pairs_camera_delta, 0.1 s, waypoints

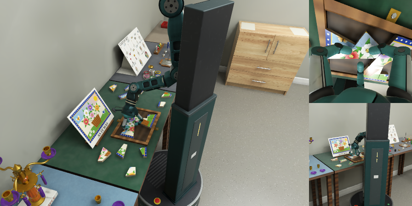R -146 136 1320, -2 79 62, 50 -53 69, 45, tips 0 -31 137, 27 15 136, -27 15 137. Base. Camera 952, 2 -79 -62

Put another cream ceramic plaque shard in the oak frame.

position x=-6 y=-52 z=+35 rotation rx=-0.2 ry=+8.0 rz=+6.0 grip=+1 thumb thumb_x=+0 thumb_y=+0 thumb_z=+0 index index_x=+0 index_y=+0 index_z=+0 middle middle_x=+0 middle_y=+0 middle_z=+0 | base forward=+0 left=+0 turn_left=+0.0
